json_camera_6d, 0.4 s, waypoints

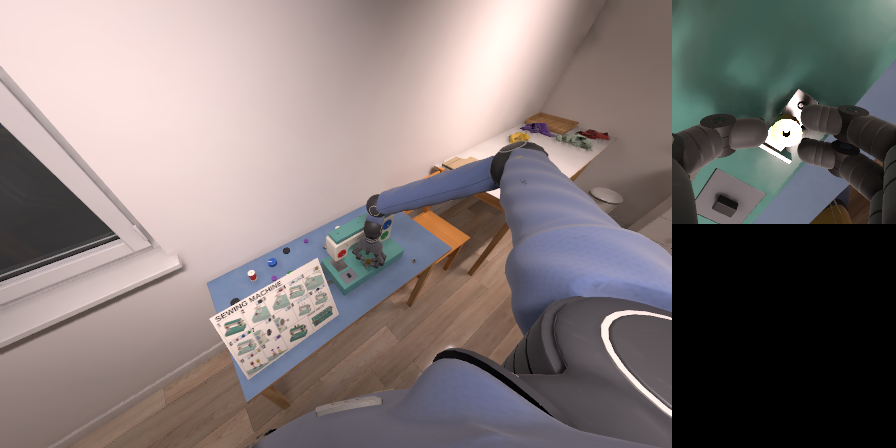R 158 186 1109, 1 68 73, 91 29 -29, 24, tips 0 -24 159, 15 22 160, -15 22 160. Base. Head -20 45. Camera 1746, 0 -70 -71
{"arm": {"position": [0.158, 0.186, 1.109], "rotation": [0.405, -0.671, 0.621, 0.914, 0.286, -0.287], "gripper": 0.024, "thumb": [0.000, -0.024, 0.159], "index": [0.015, 0.022, 0.160], "middle": [-0.015, 0.022, 0.160]}, "base": [0.000, 0.000, 0.000], "head": [-0.349, 0.784]}

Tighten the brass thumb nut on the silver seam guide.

{"arm": {"position": [0.157, 0.186, 1.109], "rotation": [0.437, -0.659, 0.612, 0.899, 0.309, -0.309], "gripper": 0.014, "thumb": [0.000, -0.020, 0.159], "index": [0.015, 0.018, 0.160], "middle": [-0.015, 0.015, 0.160]}, "base": [0.000, 0.000, 0.000], "head": [-0.349, 0.784]}
